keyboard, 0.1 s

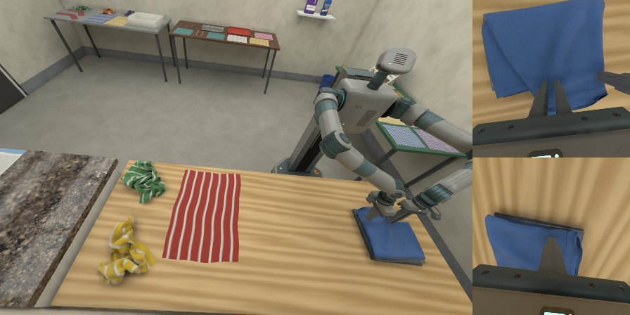R 829 874 343, 17 97 -16, 6 16 99, 0. L 958 876 335, -14 98 -15, -99 -13 6, 14. Base. Camera 1752, 8 77 63, 99 -11 0

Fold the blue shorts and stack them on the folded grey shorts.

R> f4 w9 L> d2 f4 w10 x4
